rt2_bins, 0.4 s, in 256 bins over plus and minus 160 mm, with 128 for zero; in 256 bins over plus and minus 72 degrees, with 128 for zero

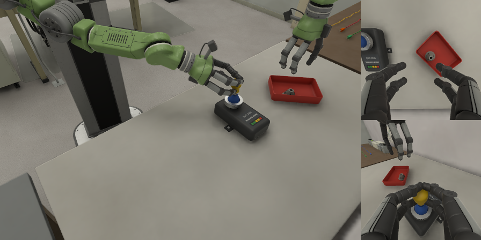R 592 325 915, 53 75 -40, 82 -58 1, 0, tips 20 -1 143, 18 8 146, -18 13 145, -18 -14 146. L 631 529 944, 0 0 -100, -12 99 0, 60, tips 19 38 146, 18 -38 146, -18 -38 146, -18 38 146. Base. Camera 1012 -98 1354, -61 33 -72, 49 87 -1

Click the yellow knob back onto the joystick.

0 129 128 113 128 128 128 255 128 128 128 128 128 128 128 128 128 128 128 128 126 127 129 128 128 128 133 128 128 128 128 128 128 128 128 128 128 128 128 128 128 128
